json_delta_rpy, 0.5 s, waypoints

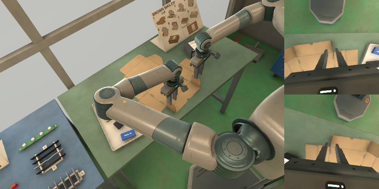R 562 -110 960, 0 -1 -100, -25 97 -1, 32. L 500 128 960, 0 0 -100, -26 97 0, 32. Base. Camera 21 477 1869, 55 -21 -81, -51 -85 -13

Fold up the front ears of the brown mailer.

{"right": {"position": {"x": 0.7, "y": 0.8, "z": -52.1}}, "left": {"position": {"x": 0.0, "y": -0.3, "z": -51.8}}, "base": {"forward": -0.1, "left": 0.0, "turn_left": 0.0}}
